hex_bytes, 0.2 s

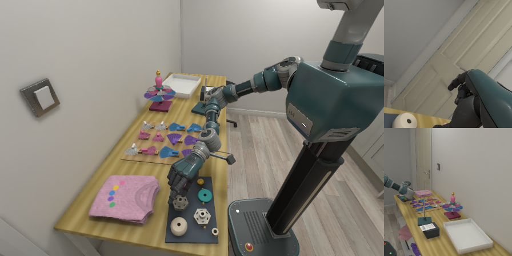R -33 503 311, -39 77 -50, -42 -64 -65, 48, tips 15 4 124, 15 90 125, 6 44 75, -10 40 66, -22 39 60. Base. Camera 634, 1 60 80, 100 -2 0

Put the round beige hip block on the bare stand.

82B7E987B9388BDABE7FB800800800800800800800800800800800800800800800800800800
